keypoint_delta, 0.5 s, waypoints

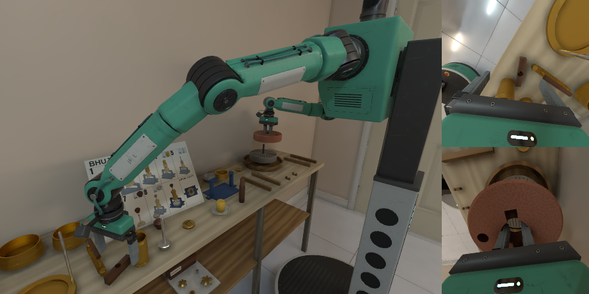R 301 350 1359, 0 100 -1, -72 1 70, 25. L -291 468 492, 1 100 0, -93 1 37, 110. Base. Camera 550, 0 30 95, 100 0 0

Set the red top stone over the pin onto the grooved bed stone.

R479516494517500481481500522 L501499499500501501500501501 B500500500
